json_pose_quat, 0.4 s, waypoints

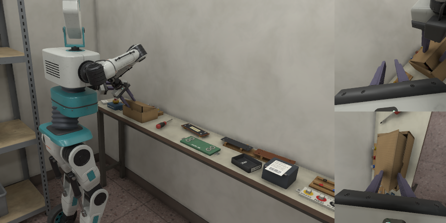R 480 47 906, 59 0 -80, -80 0 -59, 51. L 494 189 998, 97 -20 -11, -23 -78 -58, 32. Base. Camera -645 -1425 1518, 67 66 -34, 71 -70 4
{"right": {"position": [0.480, 0.047, 0.906], "rotation": [0.223, -0.672, 0.672, -0.220], "gripper": 0.051}, "left": {"position": [0.494, 0.189, 0.998], "rotation": [0.138, -0.682, 0.300, -0.652], "gripper": 0.032}, "base": [0.000, 0.000, 0.000]}

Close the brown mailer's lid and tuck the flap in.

{"right": {"position": [0.472, 0.047, 0.908], "rotation": [0.176, -0.685, 0.684, -0.177], "gripper": 0.056}, "left": {"position": [0.572, 0.211, 1.078], "rotation": [0.278, -0.627, 0.427, -0.590]}}
